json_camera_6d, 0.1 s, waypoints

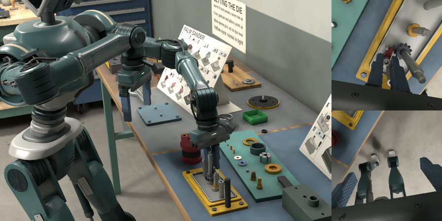R -78 -5 1487, 6 92 39, -41 38 -83, 110. L 141 165 1588, 13 95 28, -84 26 -47, 13. Base. Camera 832, -6 -92 -39
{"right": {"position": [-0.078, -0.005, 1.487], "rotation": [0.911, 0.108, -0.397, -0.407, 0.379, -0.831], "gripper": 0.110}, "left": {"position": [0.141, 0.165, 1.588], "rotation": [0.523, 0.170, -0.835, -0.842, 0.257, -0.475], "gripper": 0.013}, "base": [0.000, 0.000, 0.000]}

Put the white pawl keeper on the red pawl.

{"right": {"position": [-0.078, -0.005, 1.487], "rotation": [0.911, 0.108, -0.397, -0.407, 0.379, -0.831], "gripper": 0.110}, "left": {"position": [0.142, 0.167, 1.589], "rotation": [0.516, 0.170, -0.840, -0.846, 0.259, -0.467], "gripper": 0.000}, "base": [0.000, 0.000, 0.000]}
